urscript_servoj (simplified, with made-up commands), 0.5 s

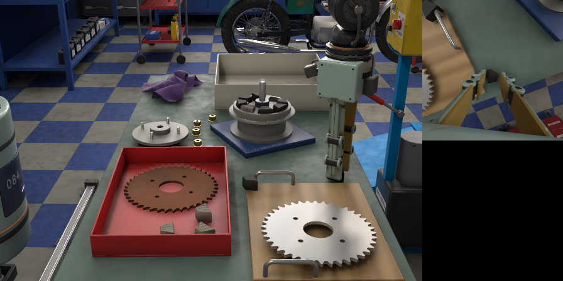R joints 1 48 94 -1 37 30, 866 -15 37, 0 -1 -100, 51 86 0, 38. Torso joints 158. Camera 635 -1069 561, -4 91 -41, 100 4 -1
servoj([0.0156, 0.8459, 1.6483, -0.0095, 0.6457, 0.5222])
rq_move(200)
set_torso([0.158])

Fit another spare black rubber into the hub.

servoj([0.0191, 0.8457, 1.6476, 0.0040, 0.6472, 0.5082])
rq_move(235)
